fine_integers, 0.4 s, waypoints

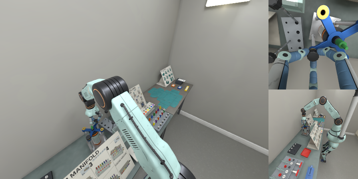R 581 -4 209, 0 0 -100, 35 94 0, 23, tips 0 -20 146, 17 9 146, -16 10 146. Base. Camera 29 144 804, 57 -63 -53, -74 -67 0
58117,-404,20910,-5656,-30880,18,2279,0,-1995,14573,1653,934,14579,-1646,996,14627,0,0,0

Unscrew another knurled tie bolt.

58193,-462,20946,7641,-30442,19,862,0,172,13400,-1046,-646,12784,1118,-698,12735,-49,31,2
